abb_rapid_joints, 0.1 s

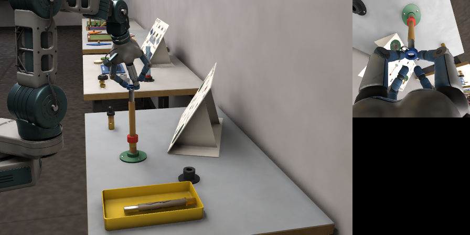R joints 45 -79 -2 109 -2 49 -46, 516 120 287, 31 23 -92, 10 96 27, 37, tips 0 -33 157, 33 0 156, 0 23 153, -23 0 153. Torso joints 546. Base. Camera 107 -1155 642, 38 86 -35, 91 -40 1
MoveAbsJ [45.1,-79.3,-1.5,109.3,-1.6,49.4,-46.3], vmax, fine, tool0;
g_MoveTo 36.7;
Set_thumb [0.0,-32.9,156.8];
Set_index [33.2,0.0,156.4];
Set_middle [0.0,22.8,153.1];
Set_ring [-22.5,0.0,153.0];
Set_torso [545.9];
Set_base [0.0,0.0,0.0];

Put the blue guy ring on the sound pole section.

MoveAbsJ [45.2,-79.3,-1.2,109.9,-1.6,48.4,-46.4], vmax, fine, tool0;
g_MoveTo 21.7;
Set_thumb [0.0,-26.7,155.0];
Set_index [22.5,0.0,152.6];
Set_middle [0.0,22.5,153.0];
Set_ring [-22.2,0.0,152.9];
